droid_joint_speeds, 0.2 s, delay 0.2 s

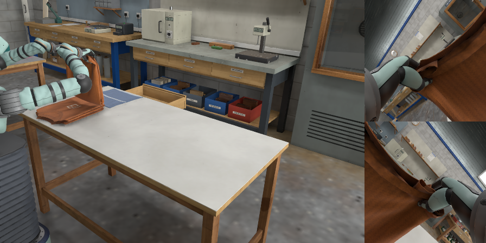R joints 100 51 -52 97 60 -94 92, 681 -102 1141, 59 0 -81, 81 0 59, 2, tips 14 32 104, 18 46 105, 6 46 105. L joints 99 50 -51 96 59 -93 91, 687 106 1142, 59 0 -81, -81 0 -59, 2, tips 14 -34 103, 17 -49 105, 2 -48 105. Torso joints 162. Base. Camera -583 -1526 1575, 78 48 -40, 54 -84 3

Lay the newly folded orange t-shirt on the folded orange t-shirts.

[0.00, 0.00, 0.00, 0.01, 0.01, -0.01, 0.01, 1.00, 0.000, 0.000, 0.000, 0.000, 0.000, 0.000, 0.000, 0.000, 0.000, 0.00, 0.01, 0.00, 0.01, 0.01, -0.01, 0.01, 1.00, 0.000, 0.000, 0.000, 0.000, 0.000, 0.000, 0.000, 0.000, 0.000, 0.000, 0.044, 0.102, 0.02]
